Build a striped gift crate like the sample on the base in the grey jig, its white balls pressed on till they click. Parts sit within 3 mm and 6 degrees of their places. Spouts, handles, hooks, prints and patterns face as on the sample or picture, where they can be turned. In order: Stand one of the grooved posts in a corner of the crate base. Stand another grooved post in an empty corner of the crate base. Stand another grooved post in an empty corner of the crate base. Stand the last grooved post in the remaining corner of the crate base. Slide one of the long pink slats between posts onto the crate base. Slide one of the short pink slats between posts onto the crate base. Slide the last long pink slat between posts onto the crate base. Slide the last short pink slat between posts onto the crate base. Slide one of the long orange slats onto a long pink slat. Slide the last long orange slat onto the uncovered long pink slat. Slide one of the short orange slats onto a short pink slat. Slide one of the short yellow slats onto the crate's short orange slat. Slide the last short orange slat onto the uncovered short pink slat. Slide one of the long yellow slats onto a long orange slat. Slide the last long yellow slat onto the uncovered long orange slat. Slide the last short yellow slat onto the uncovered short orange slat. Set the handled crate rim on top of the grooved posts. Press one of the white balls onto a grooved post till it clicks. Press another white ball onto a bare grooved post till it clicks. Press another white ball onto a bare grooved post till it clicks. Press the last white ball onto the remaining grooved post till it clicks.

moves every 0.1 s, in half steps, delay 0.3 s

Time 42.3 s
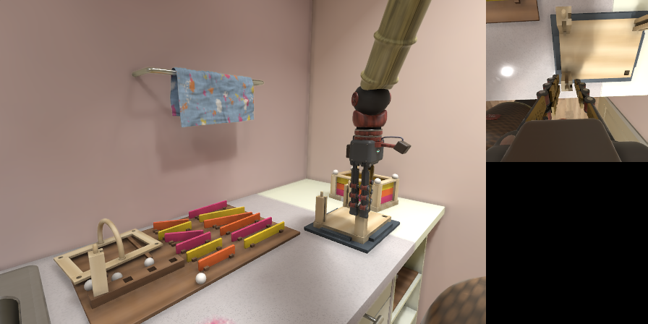C510 R577557409501600501574499567034e575410338

hold
hold
hold
R500498497
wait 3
R500488497
R500474497
R495456496
R486438492500504500500
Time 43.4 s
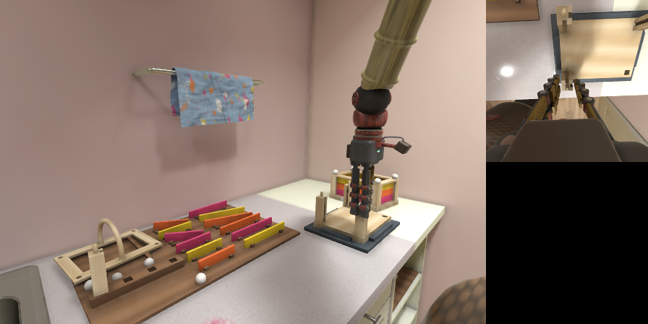C510 R577557409501600501574499567032e575410338

R466432485500512500506
R441438476500520500500
R417450468500526500500
R403462463500532500500
R397474461499536502500
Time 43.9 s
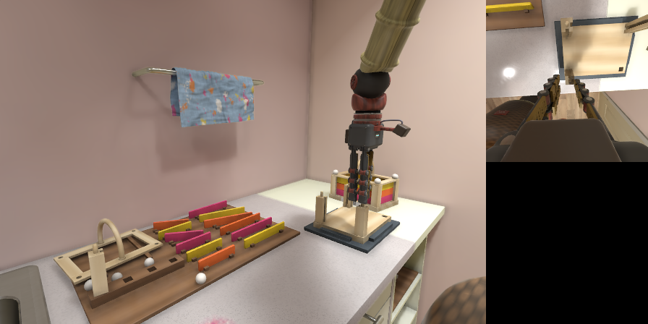C510 R575547408501600501575499566032e573404330

R393482460499536502500
R393486460499536502500
R392492457499536502500
R394494459500536503500
R393496460500536503500
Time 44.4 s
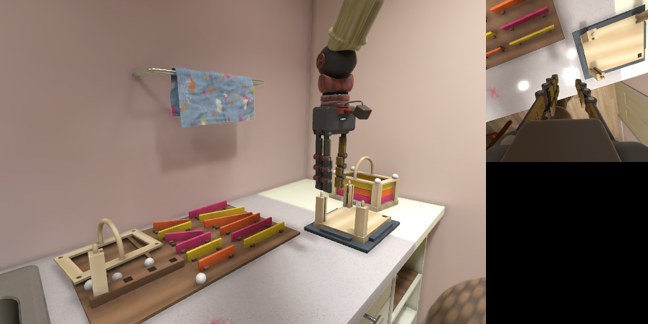C510 R549536399502600501591498540038e564400320

R393498460499536504500
R390502461499536504500
R393504460498538503500
R393506460499538502500
R393506460500536503500
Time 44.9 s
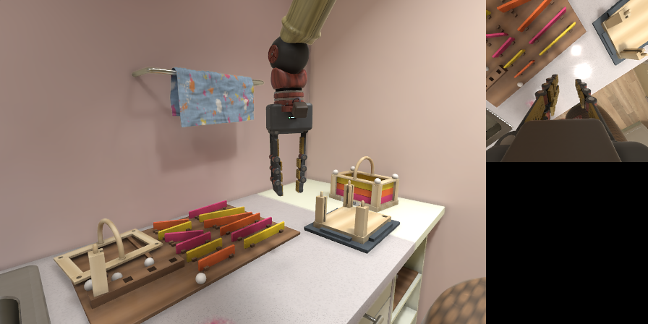C510 R521536388502600501600498509038e555399316

R393508460500536503500
R395508460499536504500
R394510461499536504500
R394510461499536504500
R394512461499536502500
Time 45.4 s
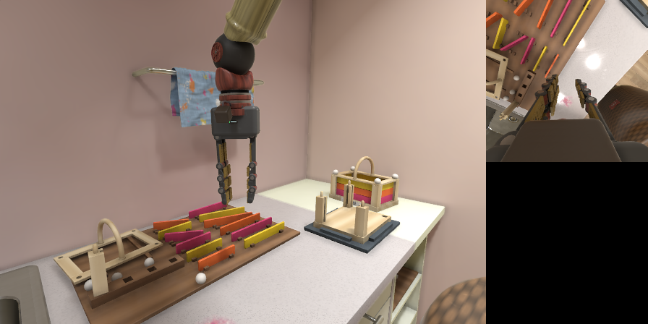C510 R492537378502600500597498476038e543402315

R394512461499536502500
R396514463500536503500
R396514463500536503500
R397514461500536503500
R403514463499534504500
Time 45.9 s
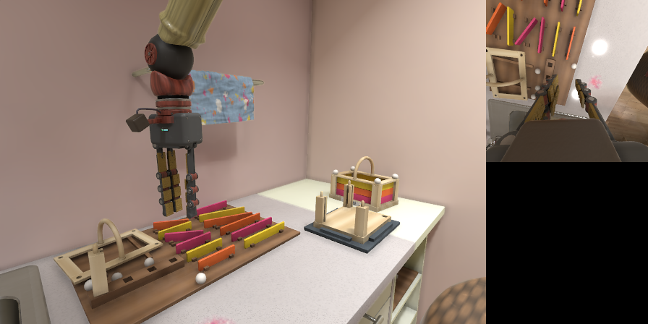C510 R464541368502600500584498446038e528407316

R411514466499532504500
R429510475500526503500
R453506483500516503500
R477502491500510503500
R491498496
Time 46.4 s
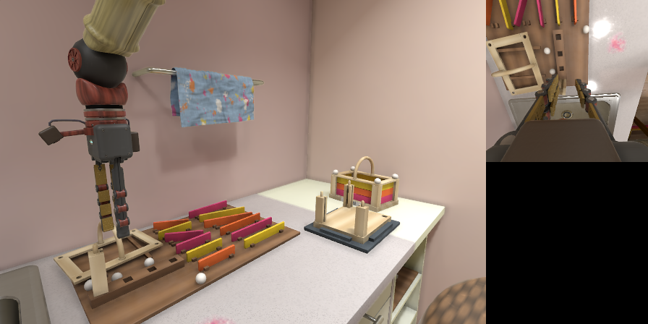C510 R438545359501600500563499422038e512416315

R497496498
hold
hold
hold
hold
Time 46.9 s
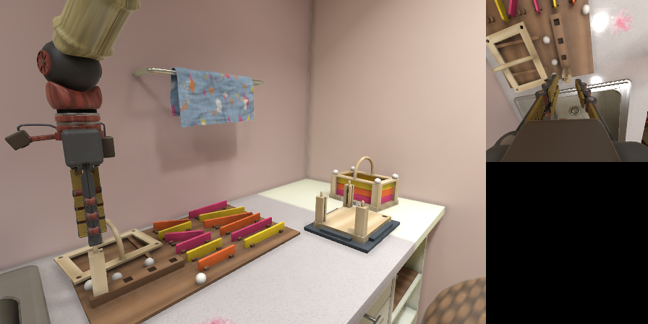C510 R430546356500600500556500417038e508419314

R503502500500502500500
R503510500
R503526500499502502500
R503540500499502502500
R503544500500502500475
R503534500
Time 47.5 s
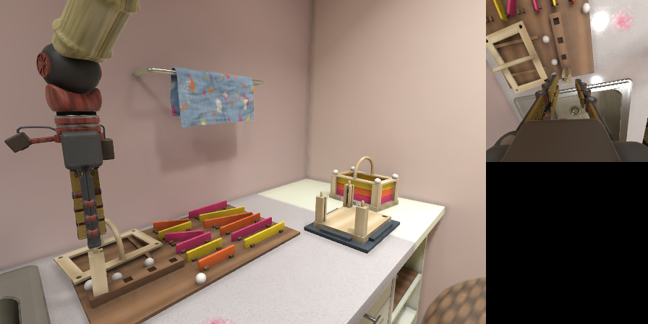C510 R430547356500600500555500417038e507419315

R503516500
R504504498
hold
hold
hold
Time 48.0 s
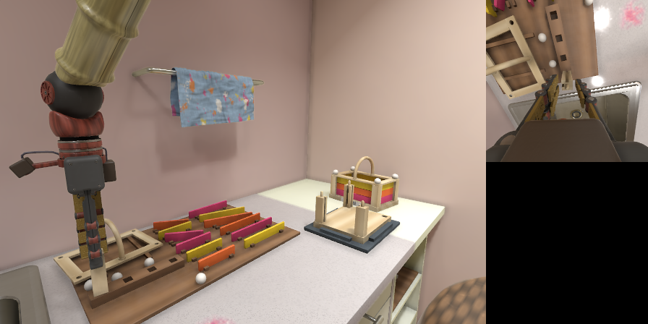C510 R429557356500600500554499416038e504424316

hold
hold
hold
R503482500
R504464501
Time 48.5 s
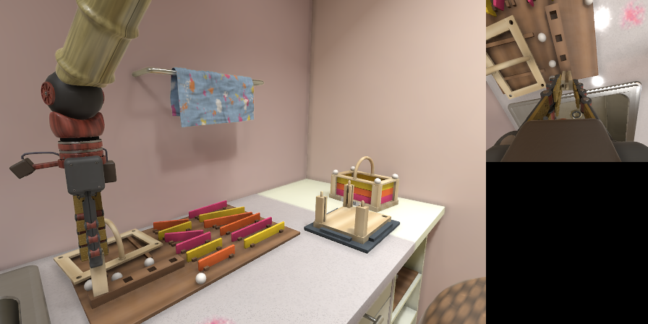C510 R430557356500600500554500416024e504424316

R512438504500498500500
R524420511500494500500
R547414520500488500500
R570424530500482500500
R587438537500478500500
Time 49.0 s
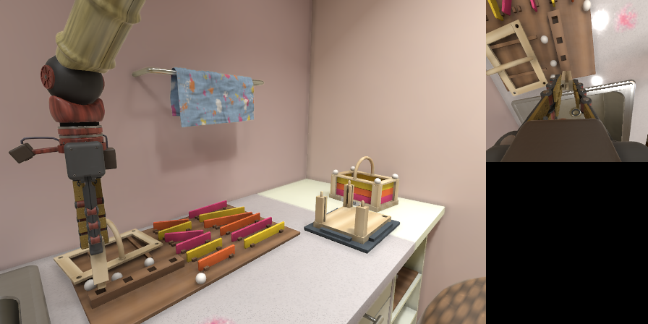C510 R431549356500600500555500417023e507421315

R595448543498474499500
R601460545500474497500
R603468546500472497500
R603472546501472498500
R605476546501472498500
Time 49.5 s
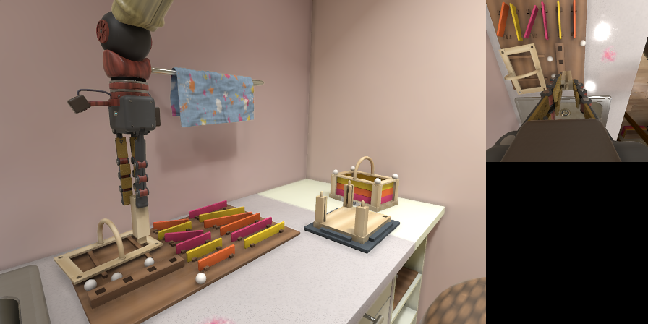C510 R450532365499600499570500428023e523408314

R607480547501472498500
R607484547500472497500
R606486549500472497500
R606490549501472498500
R607492547501470498500
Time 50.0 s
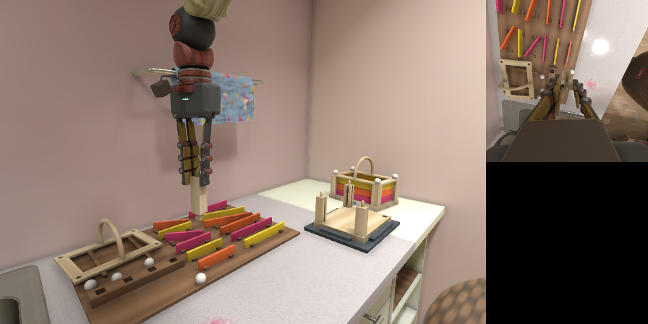C510 R477526378499600499585501448023e538401314

R609494548501470498500
R609496548500472497500
R609498548500472497500
R606500549502472497500
R607502547501472498500
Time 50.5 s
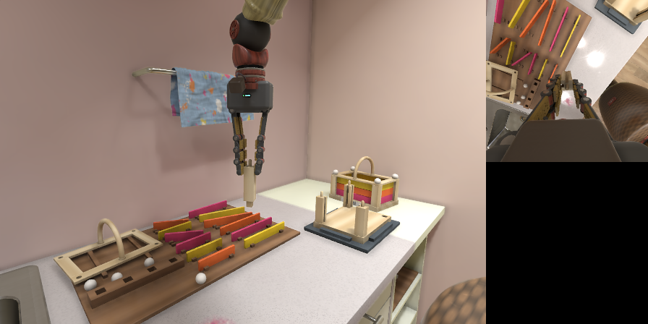C510 R504524390499600499596501472023e550399315

R607504547501472498500
R607506547501470498500
R607510547502470497500
R604510547501472498500
R604512547501472498500
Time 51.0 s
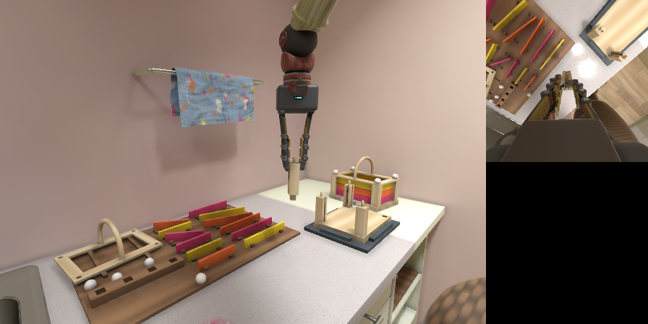C510 R532525403499600499600501497023e559399319

R605514546501472498500
R604518545502472497500
R604518545502472497500
R601520545501472498500
R601524545501472498500
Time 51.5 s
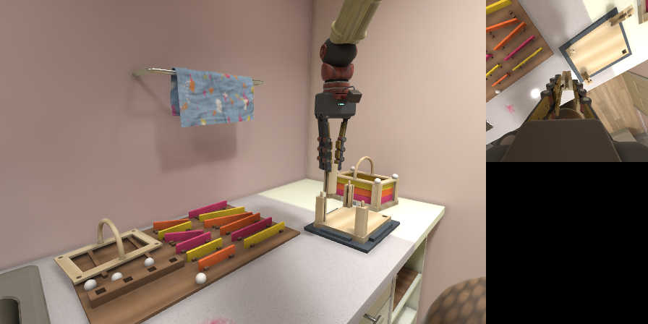C510 R559529416499600499597501523023e567402328

R601528545501472498500
R599530544501472498500
R598536543501474498500
R593542539502474497500
R581548535502478497500
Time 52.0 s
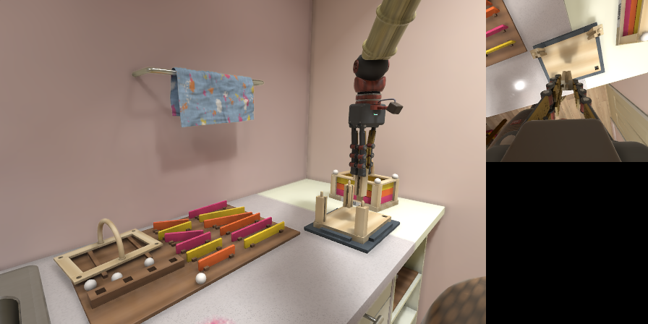C510 R586535428499600499588501547023e577408339

R569548528501482498500
R546538519501488498500
R524526511501492498500
R510512503
R506506499501498498500
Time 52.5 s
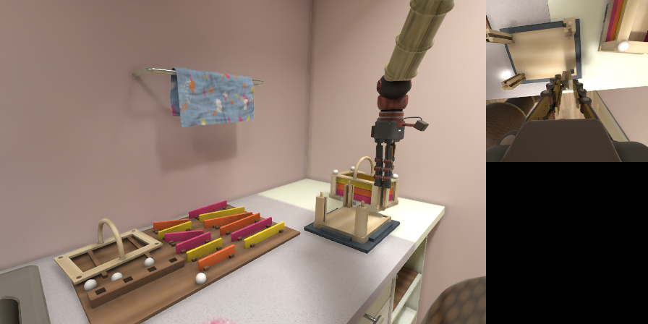C510 R607547438499600499577501563023e588419351

hold
hold
hold
hold
hold
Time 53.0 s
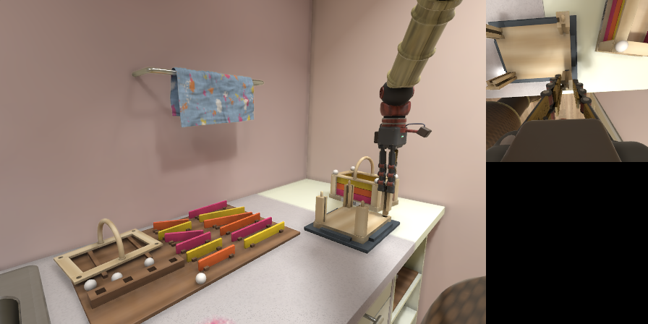C510 R610551439501600499576500565023e590422354

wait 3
R498500499502500501500
R498504499
R500508497502498501500
R500508497
R498510496
R498510496
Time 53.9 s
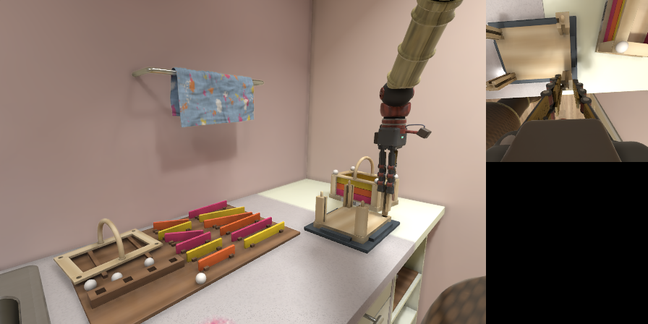C510 R610551439500600500576500565023e590423355

R499514494499500502500
R499516494
hold
R498510493
hold
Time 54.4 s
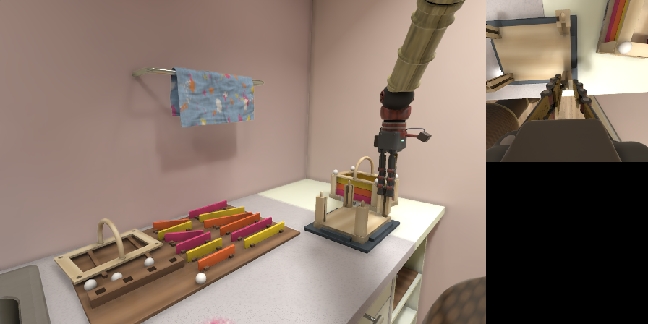C510 R610554439500600501575500566023e591424355

hold
R498518493
R499526492
R497532490497500500500
R497532490
R497530490
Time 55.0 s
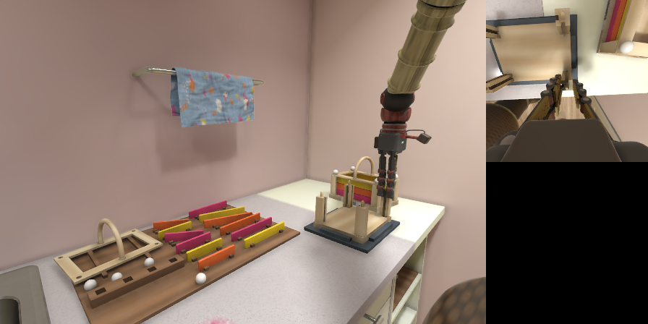C510 R610555439499600500575500566023e591425356

hold
R499524492
R498516493497500500510
R499508494500500500509
R498502496
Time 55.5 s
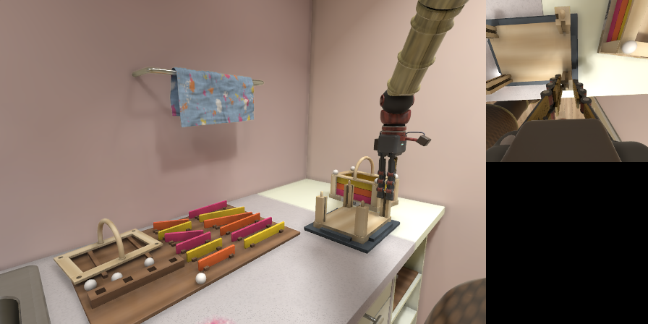C510 R610556439500600500575500566023e591426357

R498498496
hold
hold
hold
hold
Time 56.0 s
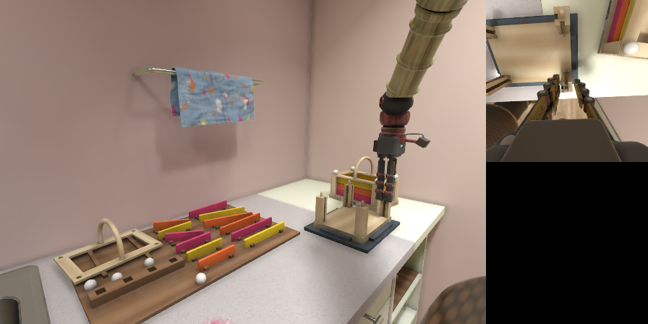C510 R610557440499600500575500566032e591426357

hold
hold
hold
hold
R500488497
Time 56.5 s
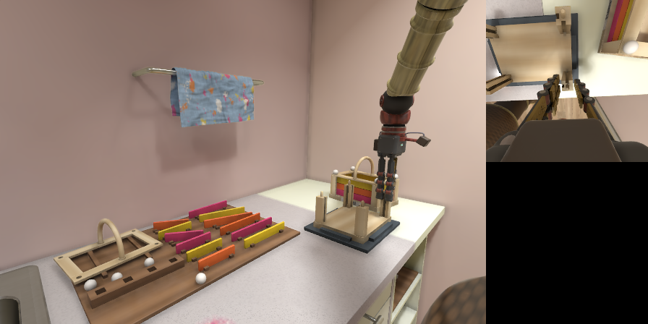C510 R610557439499600500575500566032e591425356

R500476497
R495456496500502500500
R488438493500506500500
R467428491500514500486
R441430489500524500500
R421442486500532500500
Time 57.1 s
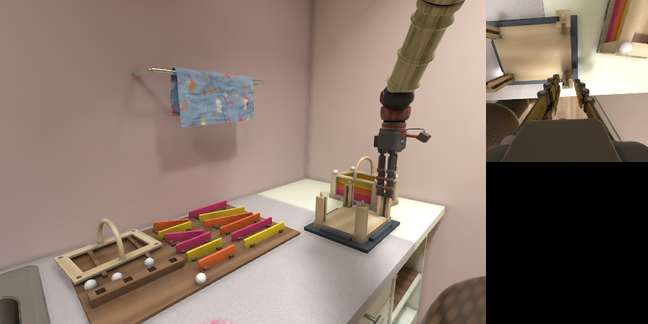C510 R610554439499600500575500566032e590423355

R412458485500536500500
R410472483499538502500
R410484483499538502500
R412492485499538502500
R410498483500538500500
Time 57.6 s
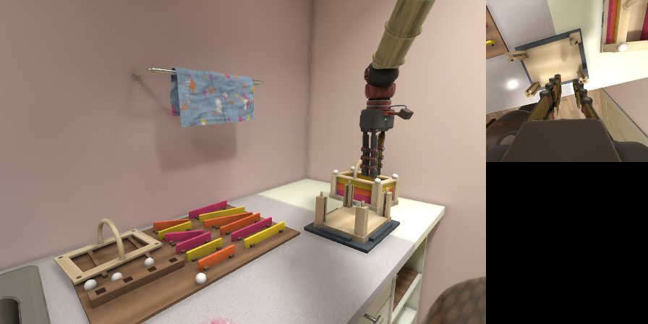C510 R594537437500600501588499547022e582414347

R410502483502538501500
R409508482502536501500
R410514481499536502500
R410518483499538502500
R412524485500538503500
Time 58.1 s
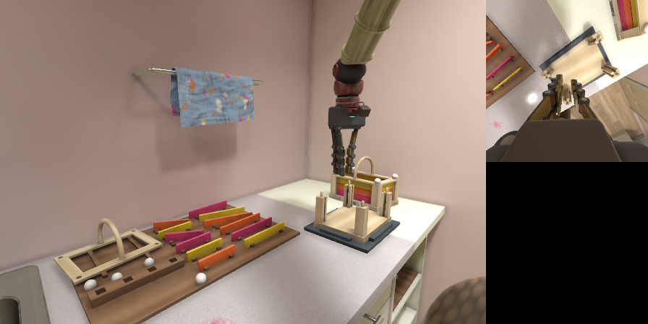C510 R572536433501600500598499517018e572411343

R410528483502538501500
R409532482502538501500
R409534482502538501500
R410540483500538503500
R412542485500536503500
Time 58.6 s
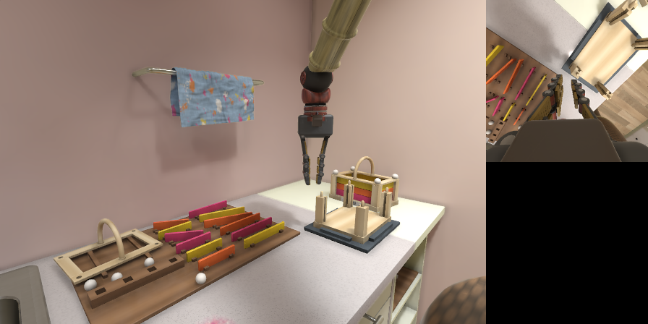C510 R546542429501600500598499480018e561413344

R410546483499536502500
R410550483500538500500
R416550482502536501500
R425546484502532501500
R444534488500524503500
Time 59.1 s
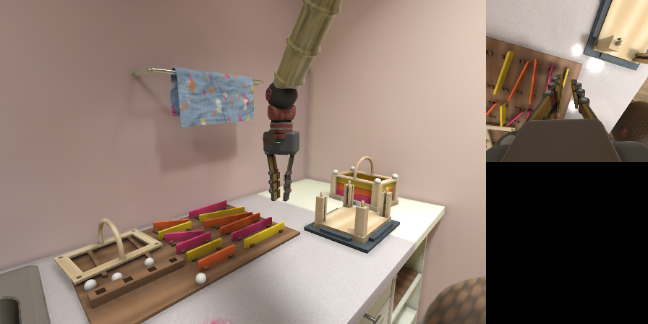C510 R522554426501600500586499448018e549419348

R464524491500516503500
R482512494500510503500
R491504496
R496498499502502501500
hold
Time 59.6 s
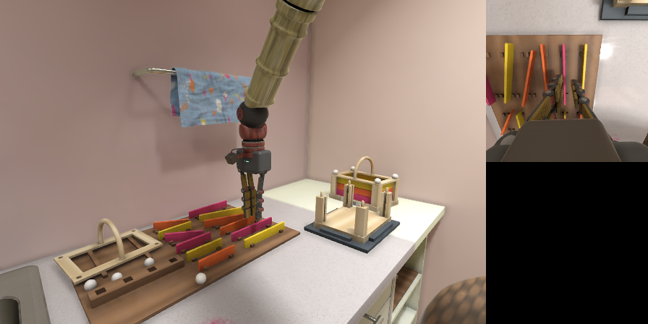C510 R505565423501600500570499428018e539427351

hold
hold
R501502498
R500508500
R499520502499500502500
R499530502
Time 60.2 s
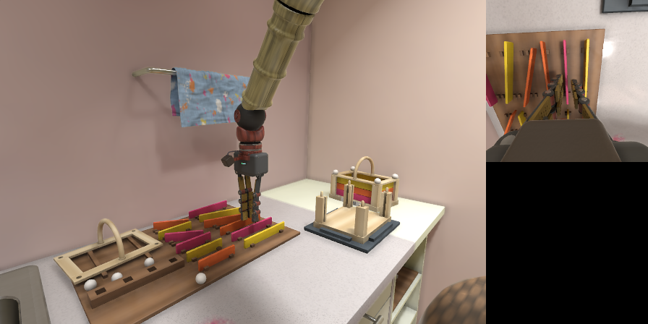C510 R503566422500600500568500426018e538427351

R501536498500500500482
R501526498
R500512497
hold
hold
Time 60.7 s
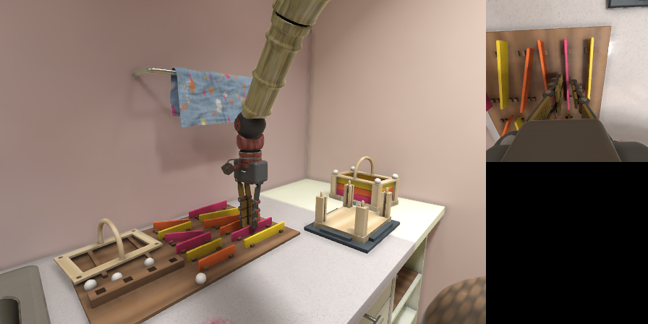C510 R503573423500600500568500426018e537432354

hold
R501498498
hold
hold
hold
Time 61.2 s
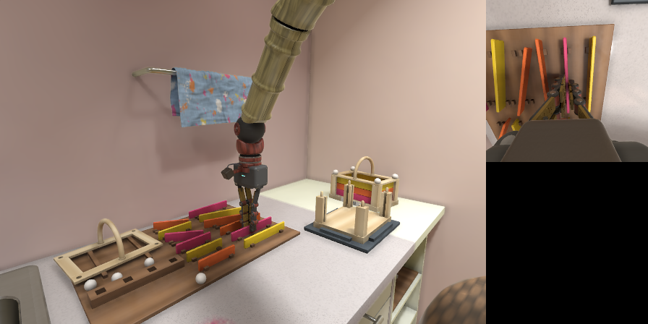C510 R503575423500600500568500426006e536433355

hold
R501488498
R501474498
R509452502
R522430504
R542418511
R564418518
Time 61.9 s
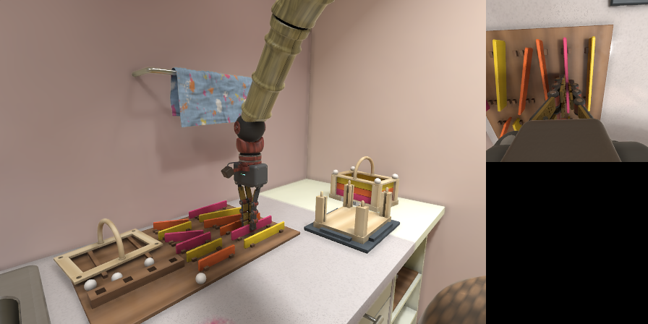C510 R503574423500600500568500426005e537431354

R582428524
R593440529
R599450531498502499500
R602456531
R603464532
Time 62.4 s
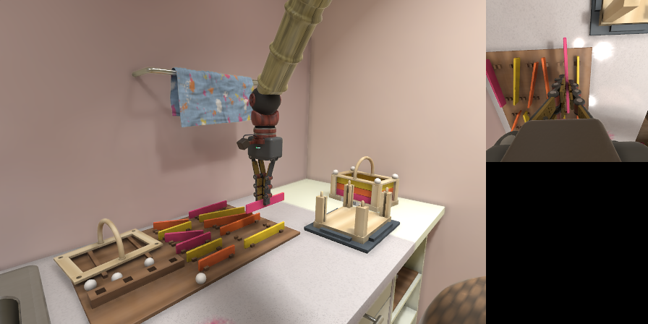C510 R513556426499600500568501426005e546421349

R605470530
R606478531
R606486531
R602494531
R593500526
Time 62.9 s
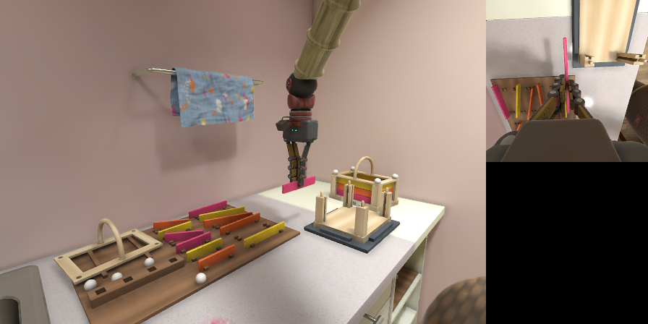C510 R542544435499600499567500426005e559417350

R573502519
R546502512
R525500503
R512498501
R506496499
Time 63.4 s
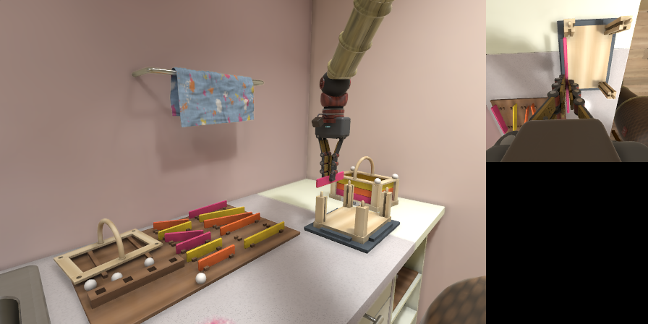C510 R567544444499600499567500426005e571420354

hold
hold
hold
hold
hold
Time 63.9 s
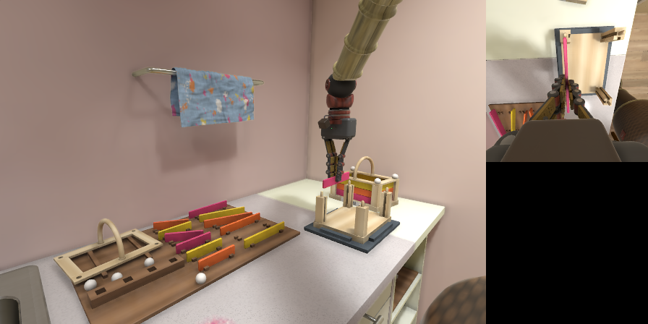C510 R571544445500600499567500426005e572421355

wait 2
R500500497
R500504497
R501510496502500501500
R501516496
R501518496
R501518496
R500514497
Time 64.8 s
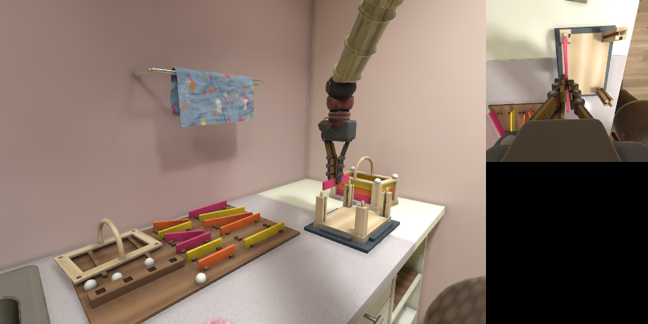C510 R571546445499600500567500426005e572421355

R500512497
R500506497
hold
hold
hold
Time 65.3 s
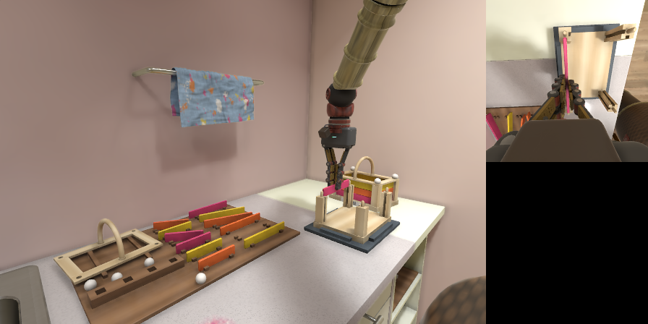C510 R571551445499600500567501426005e572423357

R500504497
R500518497
R500536497
R500552497
R498560496
R498560496
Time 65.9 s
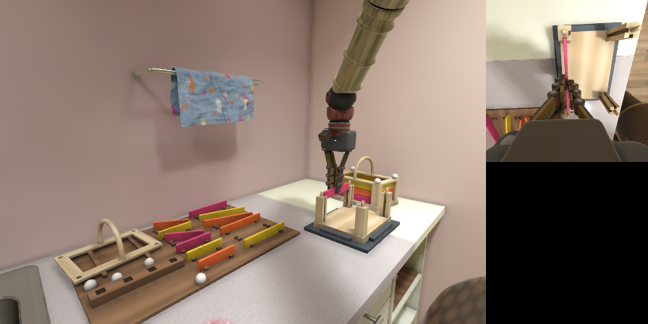C510 R571553445499600500567500426005e572425358

R498544496502500501512
R499526494
R501508496
hold
R500500497
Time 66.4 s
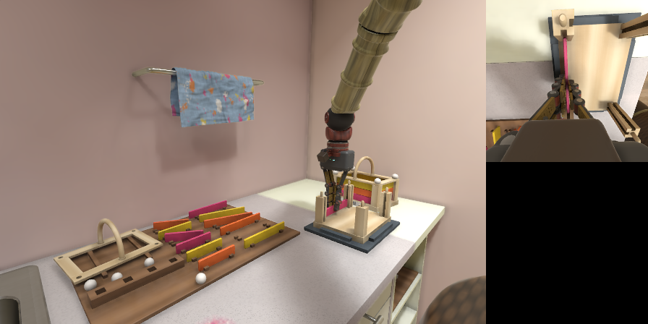C510 R571569445499600500567501426005e572432364

hold
hold
hold
hold
hold
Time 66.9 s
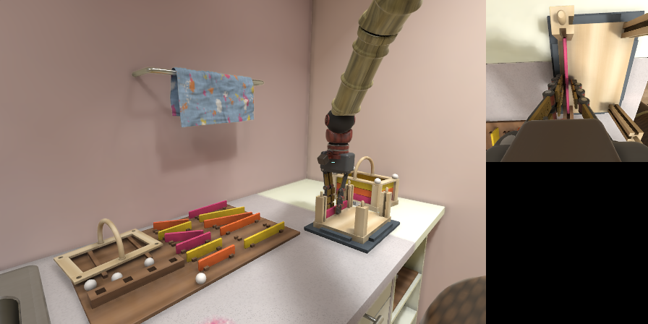C510 R571570445499600500567501426018e572433364

hold
R500488497
R500474497
R495448496
R490422493
R472406487
R449406477
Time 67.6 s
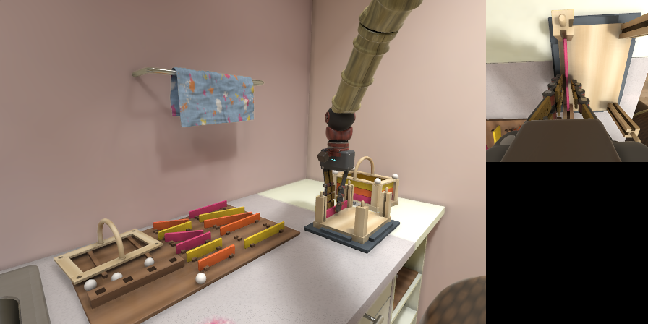C510 R571568445499600500567501426018e572432363

R425424470498500499500
R410444463
R400464461
R397478458
R397492458
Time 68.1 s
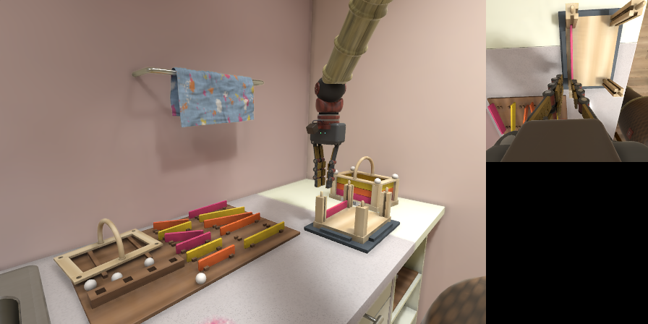C510 R559546440499600501567501426018e568420353

R396502455
R395508457500500500500
R396514455
R398520457
R398524459
